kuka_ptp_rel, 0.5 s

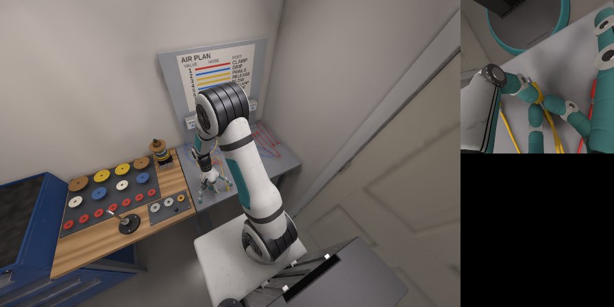R joints -8 33 121 2 47 2, 403 54 37, -37 -3 -93, 93 7 -37, 12, tips 0 -11 130, 94 -31 143, 10 11 132, -10 11 132, -94 -31 143. Torso joints 738. Base. Camera 11 153 820, 57 -29 -77, -45 -89 0

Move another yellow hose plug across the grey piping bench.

PTP_REL {A1 -0.27, A2 3.93, A3 -1.57, A4 1.80, A5 -0.64, A6 1.82}
GRIP(8.6)
